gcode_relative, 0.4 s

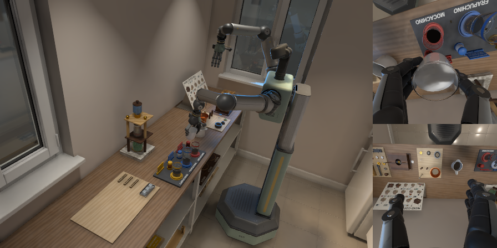R 525 -193 562, 0 0 -100, 0 100 0, 126, tips 0 -75 145, 23 74 147, 0 74 147, -23 74 147. L 529 288 192, 14 -6 -99, 40 92 0, 65, tips 0 43 145, 23 -32 146, 0 -40 147, -23 -32 146. Base. Camera 80 1793 1198, 27 -81 -52, -93 -36 9

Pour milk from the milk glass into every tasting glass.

T2 G91 G1 X1.3 Y-12.1 Z-7.1 A-0.3 B-0.6 C-1.2 S50.2
